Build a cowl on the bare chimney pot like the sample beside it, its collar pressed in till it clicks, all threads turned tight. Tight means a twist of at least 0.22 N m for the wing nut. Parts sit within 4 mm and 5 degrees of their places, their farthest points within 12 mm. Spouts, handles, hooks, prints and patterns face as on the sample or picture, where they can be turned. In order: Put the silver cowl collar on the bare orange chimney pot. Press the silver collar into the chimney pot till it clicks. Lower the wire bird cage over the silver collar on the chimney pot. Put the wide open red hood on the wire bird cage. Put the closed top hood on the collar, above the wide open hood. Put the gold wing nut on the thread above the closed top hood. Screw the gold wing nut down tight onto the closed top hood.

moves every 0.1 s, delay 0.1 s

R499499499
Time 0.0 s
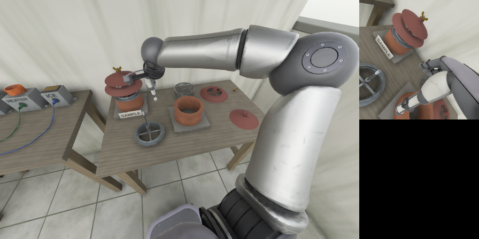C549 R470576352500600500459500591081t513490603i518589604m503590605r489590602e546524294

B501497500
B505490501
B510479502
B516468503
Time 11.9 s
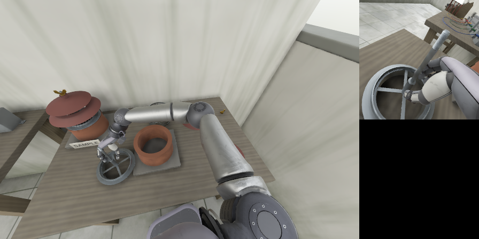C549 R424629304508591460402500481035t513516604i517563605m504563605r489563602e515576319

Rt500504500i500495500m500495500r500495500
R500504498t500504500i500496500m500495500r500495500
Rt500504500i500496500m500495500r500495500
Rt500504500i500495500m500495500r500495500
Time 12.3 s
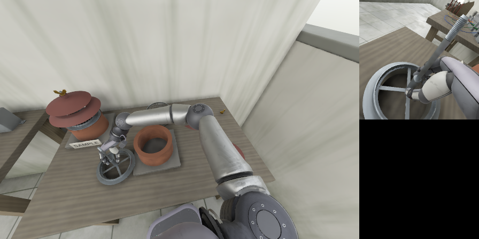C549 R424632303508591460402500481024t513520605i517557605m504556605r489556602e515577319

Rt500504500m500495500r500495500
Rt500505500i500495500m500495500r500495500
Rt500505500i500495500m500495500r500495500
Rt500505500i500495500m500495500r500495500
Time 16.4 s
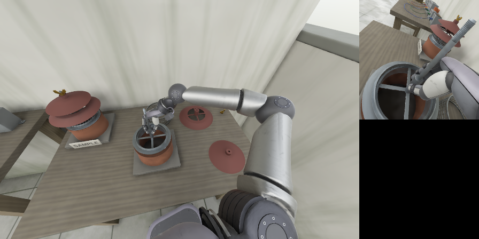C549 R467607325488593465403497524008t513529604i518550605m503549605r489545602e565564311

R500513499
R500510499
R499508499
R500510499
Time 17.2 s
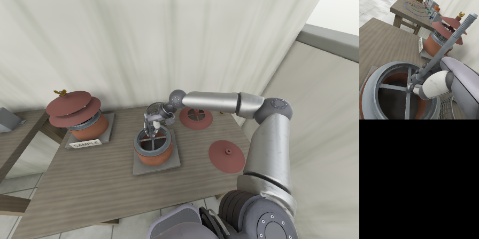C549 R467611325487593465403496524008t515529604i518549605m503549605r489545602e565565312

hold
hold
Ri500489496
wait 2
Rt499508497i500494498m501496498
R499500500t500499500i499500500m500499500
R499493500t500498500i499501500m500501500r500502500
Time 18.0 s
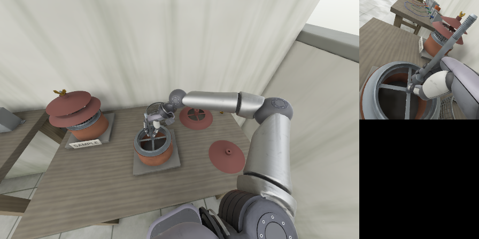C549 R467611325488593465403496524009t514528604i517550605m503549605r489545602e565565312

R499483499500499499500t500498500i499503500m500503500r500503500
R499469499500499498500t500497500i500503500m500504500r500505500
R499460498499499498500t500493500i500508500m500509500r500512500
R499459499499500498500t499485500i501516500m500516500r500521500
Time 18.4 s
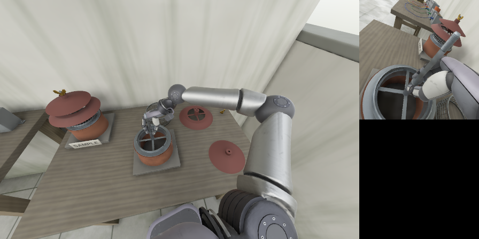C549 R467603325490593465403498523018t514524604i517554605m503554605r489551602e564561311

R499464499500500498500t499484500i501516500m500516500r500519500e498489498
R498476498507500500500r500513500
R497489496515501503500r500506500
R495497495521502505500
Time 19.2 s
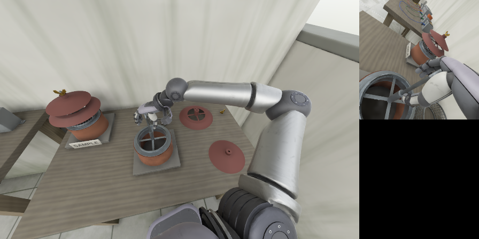C549 R465595325482598498404483524050t513508604i518570605m503570605r489571602e568556307

R497512499
R499513499e501508502
R499516499e500508503
R500518499
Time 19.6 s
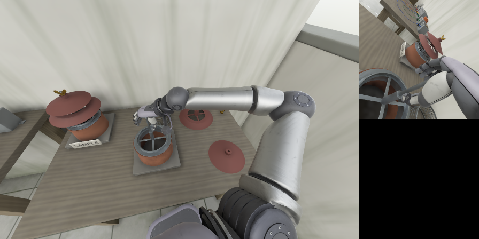C549 R464597325479598505405478522050t513507604i518570605m503570605r489571602e569557308

R500519499
R501519499
hold
R501514499
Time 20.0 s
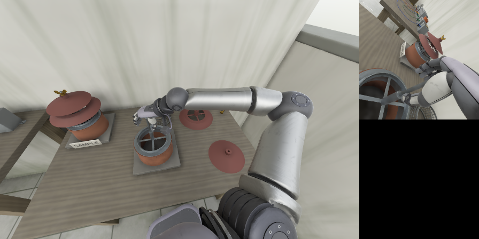C549 R463597325479598505405478522050t513507604i518570605m503570605r489571602e568557308

R501508499
R501500499
R500494499
R500493499
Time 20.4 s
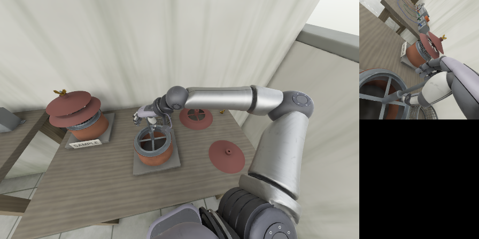C549 R464596325480598504405480522050t513507604i518570605m503570605r489571602e568556307

hold
hold
hold
hold
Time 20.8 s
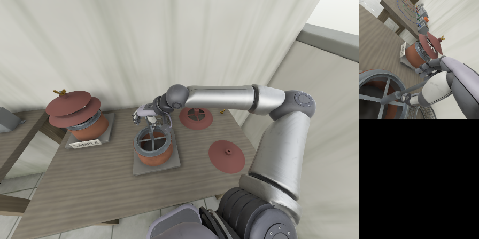C549 R464595325480598505405479522050t513507604i518570605m503570605r489571602e569556307

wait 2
R501491506t500506500i500495500m501495500r501495500
R503482513
R505472522t500506500i500495500m500495500r500495500
R506471527500501500500t500505500i500495500m500495500r500495500
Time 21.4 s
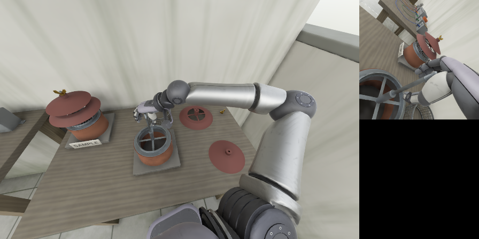C549 R465590328480598505405479522040t513513604i518566605m504566605r490566602e569555307

R509490534500502501500
R512514539501503501500i500498500m500499500
R516533542501505502500t500508499i500495499m500498499
R517540543501505502500t500501500i500498500m500499500e505523504
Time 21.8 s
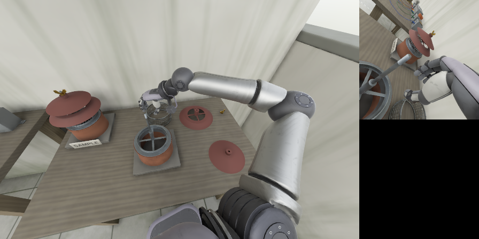C549 R469591341479597506406478525032t513517604i518561605m503562605r490563602e569558307

R517542542501505503500t500508499i500494499m500497500
R516542542501505503500t500497501i500502501m500500501
R517542543501506502500
R517542542502505502500m500501500
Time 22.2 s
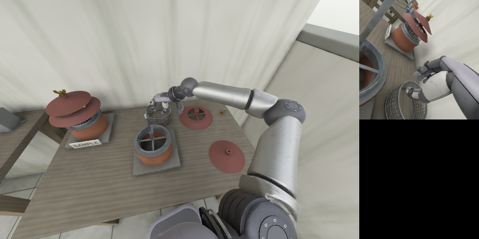C549 R475606356476597508408474531030t513519604i518560606m503561605r490563602e570565309

R516540539502505502500i500501500
R515537536502504502500
R513530530501504502500
R510523523501503501500
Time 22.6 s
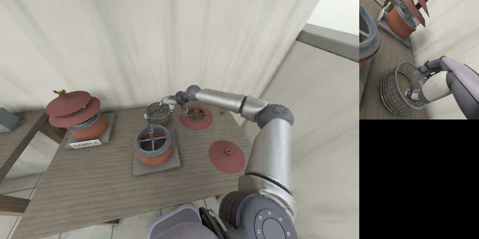C549 R480619369474596510411472535032t513517605i518561606m503561605r490563602e568572311

R506514513
hold
hold
hold
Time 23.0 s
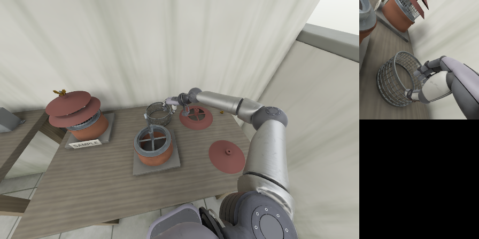C549 R481622373473596511411471536032t513517605i518561606m503561605r490563602e567574312

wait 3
R499499499
hold
hold
R499508499t500506500i500494500m500495500r500495500
R499518499
R499526499t500506500i500494500m500495500r500495500
R500527499500501501500t500505500i500494500m500495500r500495500
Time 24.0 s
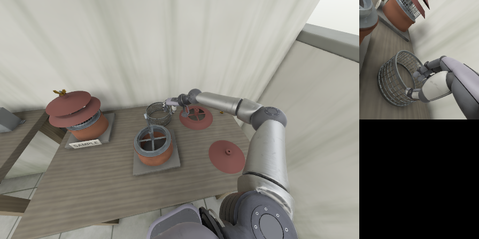C549 R481626373474596511411471536023t513521605i518556606m503557605r490558602e567575312

R500523499t500505500i500494500m500495500r500495500
R500518498t500505500i500493500m500495500r500495500
R499511498t499505500i500493500m500495500r500495500
R499505499t499505500i500493500m500495500r500495500
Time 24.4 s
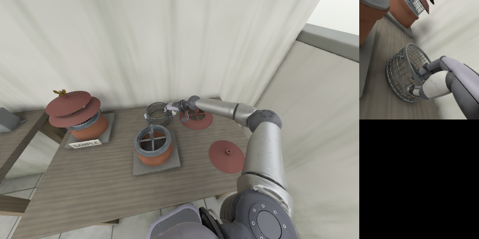C549 R481634373473596511412470537011t513527605i518549606m504552605r490553602e566578312

Rt500506500i500493499m500495500r500495500
Rt500506500i500498499m500495500r500494500
Rt500501499m500495500r500494500
Rt500505498i500496498m500499499r500492500
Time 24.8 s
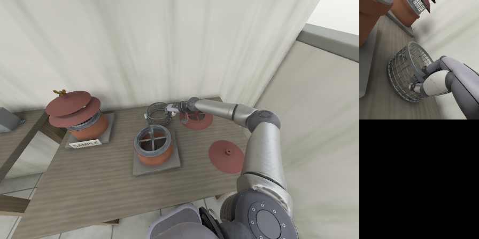C549 R481635373473596511412470537002t513531605i518545606m503546605r490546603e566579312

Rt501512496i499490497m500499499r500497499
Rt502519493i499487496m500498498r501496498
R500494499t502516494i499490497m500498499r501496498
R500485499500499500500r500497498e503497499
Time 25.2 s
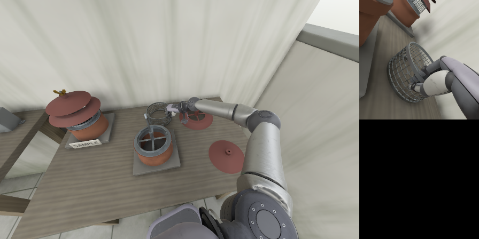C549 R481635373473596511412471537000t513532605i518544606m503543604r490544603e566578312

R499472498500497500500e504493498
R499460496500495500500t502517494e505490497
R500447493500493500500t502518493i499490496r501497499e506485496
R500440489500492500500t502520492i498489495m500499499e507483495
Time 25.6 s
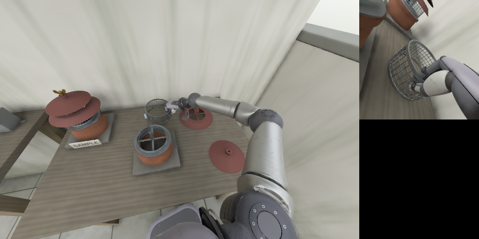C549 R481625372473596510410471534000t513532605i518543606m503543604r489544602e567575311

R500434486500491500500t502521491i498488495m500498499r501496498e506481495
R501433483500491500500e506483495
R501433482500490500500e504482495
R501434480500490500500i500486494
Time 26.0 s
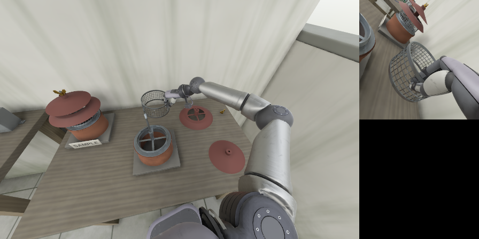C549 R482604368472596507407471524000t512533604i516544606m503542603r489543602e569569310

R501434479500490500500
R501434477500490500500
R501435474500490501500
R501437472500490501500i496489495
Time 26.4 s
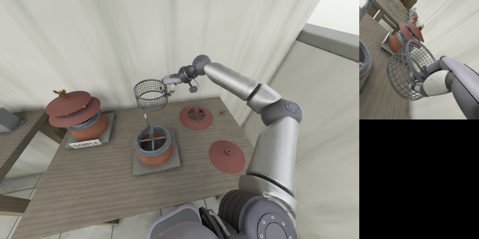C549 R482581361472596504405471513000t513532605i521542606m503542603r489544602e569562309

R502441466500490500500
R502446459500490500500e502487494
R503461451500490500500
R504483444500491500500i499487494
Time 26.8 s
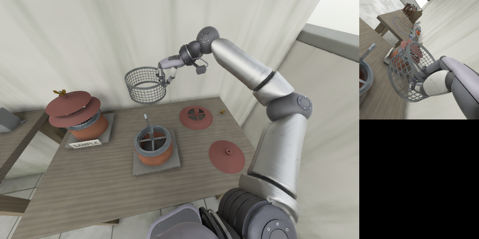C549 R483562349471596500404471502000t513533604i518543606m503542603r489544602e570557306

R505508444500491500500
R504532451500492500500
R503549463500493500500
R502560474
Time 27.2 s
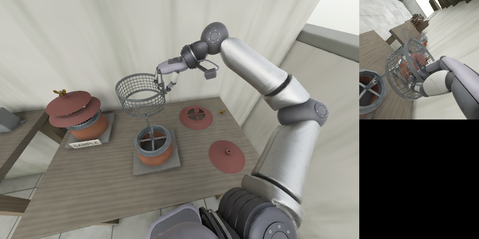C549 R485565331471596498405471492000t514532605i523542605m503542603r489545603e578561302

R502562481
R501562486i494488494
R501555490
R501546494
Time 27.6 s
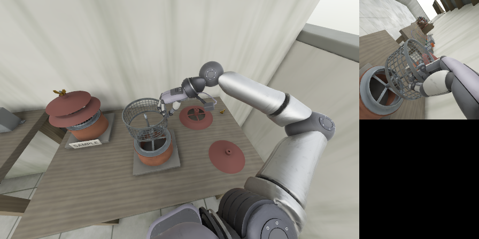C549 R486587325471596497405471490000t513532605i518543605m503542604r489545603e584568297

R500531496i501488495
R500516498
hold
Rt501520492i497486494
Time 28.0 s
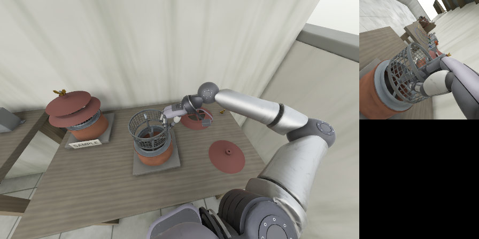C549 R486597324471596497405471490000t513533605i520543606m503542604r489544602e585571296

hold
hold
R498505500
R497511501
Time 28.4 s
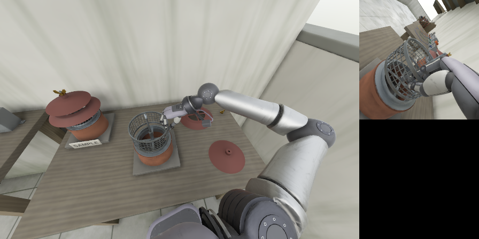C549 R486597324472596497405471490000t514531605i523541605m503542603r489545603e585571296

R496518501500500499500i494487494r501494497
R497520501
R498519500
R499516500i500488495r501496498
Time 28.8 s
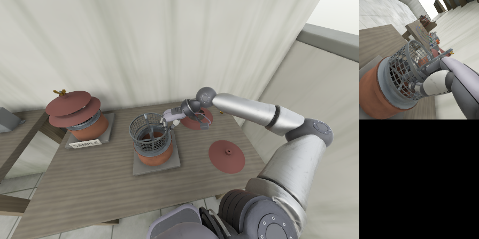C549 R485603324472596497404472490000t512532605i516543606m503542603r489543602e585572297

hold
R499510499
Rt500519492i496485493r500498499
Ri494484492
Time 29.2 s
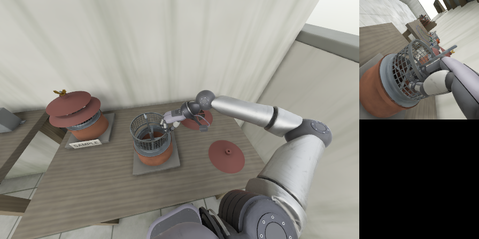C549 R485605325472596498405472490000t514533605i522543606m503542603r490543602e585572297

hold
Ri498484493m501497498r501496498
R499503499
R499495499500500498500
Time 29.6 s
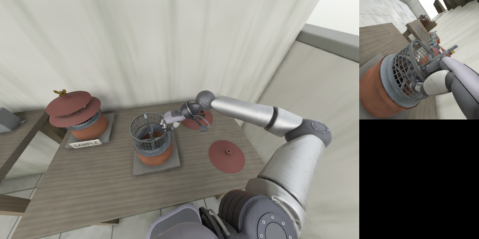C549 R485605325472596498405472490000t512534604i517544606m504543604r490544602e585572298

R499490499500500497500i500485494r501497499
R498489499500500497500
R499491498
hold
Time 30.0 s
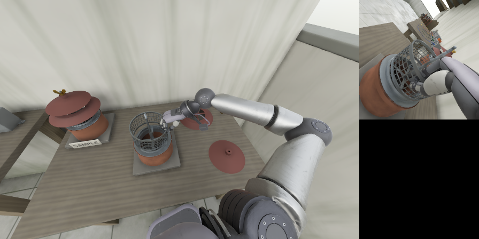C549 R485602324475597498404475490000t512534604i517544606m504543604r490544602e584570298

hold
R499499499
hold
hold
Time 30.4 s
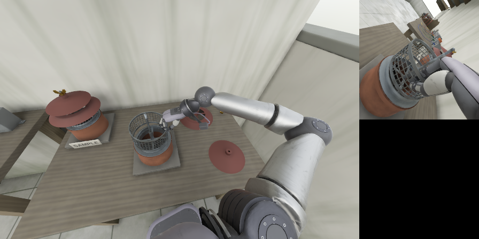C549 R485602324475597497404475490000t512534604i517544606m504543604r490545602e584570298

Rt503518492
R499499499500500499500
R499499499500500497500
R499498500500500494500e494499506
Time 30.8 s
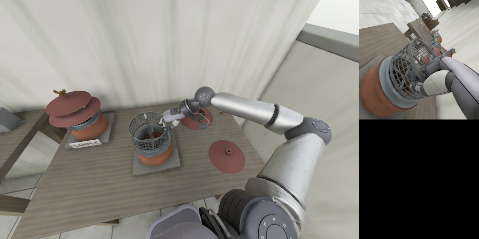C549 R485602324476597497404476490000t512534604i517544606m504543604r490544602e584570298

R499501500
R499503500
R500506499501500499500
R500508499
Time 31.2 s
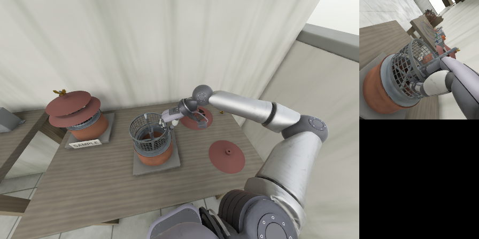C549 R485603324481598497402481490000t512534604i517544606m504543604r490544602e583570299

R500510499
R499509499500500500500
R499508499
R499506499
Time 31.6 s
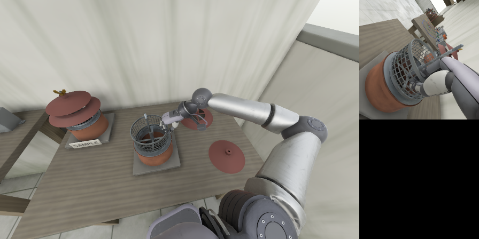C549 R485606324481598498402481490000t512533604i517544606m504543604r490544602e583571299

R499504499
hold
hold
hold
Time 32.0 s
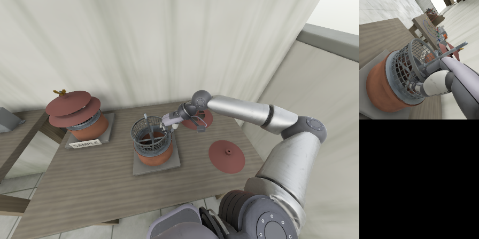C549 R485607324481598498402481490000t512534604i517544606m504543604r490544602e583571299

hold
R500500500
R500501500
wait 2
Rt502513495i500489495m500497498r500497499
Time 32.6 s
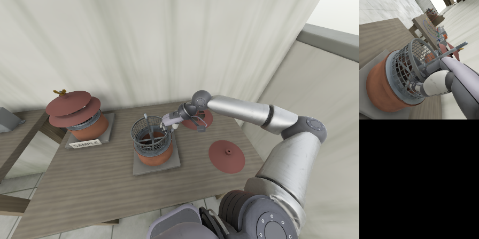C549 R485607324481598498402481490000t512534604i517544606m504543604r490544602e583571299

R499498500t501504499i500496499m500499500r500499500
R499491500t500499500i499501500m500501500r500501500
R500482500t500498500i499502500m500502500r500502500
R502473504500503499500t500497500i499503500m500504500r500504500
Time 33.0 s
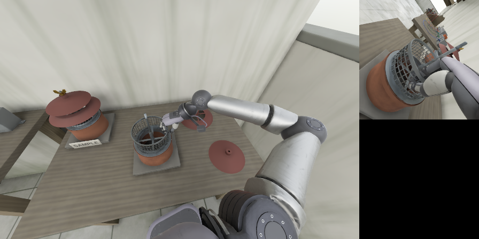C549 R485606324481598498402481490000t513531605i517545606m504543604r490545602e583571299

R506469510500507499500t500497499i499507500m500505500r500505500
R513477520500513498500t500488499i500517499m500513501r500509500
R518489529500518498500t500481500i500526497m500518501r500519500
R522499535500522497500t500482500i501522498m499519501r500516500
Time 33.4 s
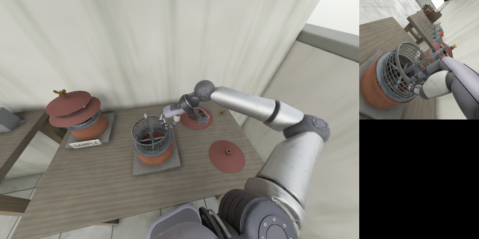C549 R488598329483598499402483499016t512524604i516553607m504553604r490553602e584569298

R522504537500523497500i501512499m499513501r500512500
R522508537500524497500t500495500r499507499
R522512537499524497500
R521514537499524497500m500501500
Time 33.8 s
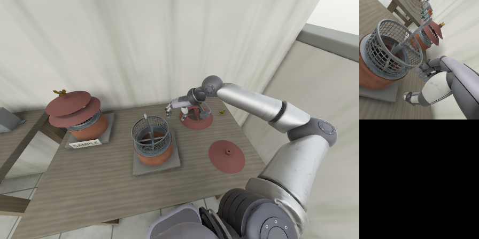C549 R496599342486599503404486526047t512510604i518570605m504569605r490569602e586570296

R521516536499524497500
R520517535499523497500
R520518535499523497500
R520519535499523497500
